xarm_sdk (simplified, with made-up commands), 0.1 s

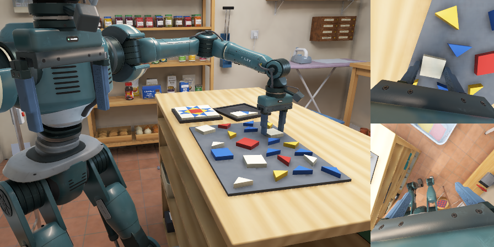R 355 -217 253, 0 0 -100, 0 -100 0, 110. L 482 459 28, 0 0 -100, -58 -82 0, 61. Base. Camera 725 -475 376, -51 79 -33, 84 54 -2
right.set_servo_cartesian([355.3, -216.7, 252.9, -179.9, 0.0, 0.0])
right.set_gripper_position(850)
left.set_servo_cartesian([481.8, 459.3, 27.5, -180.0, 0.0, -35.2])
left.set_gripper_position(468)
base.move(0.0, 0.0, 0.0)

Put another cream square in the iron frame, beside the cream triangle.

left.set_servo_cartesian([481.7, 459.3, 27.7, -180.0, 0.0, -35.2])
left.set_gripper_position(345)
base.move(0.1, -0.1, 0.0)
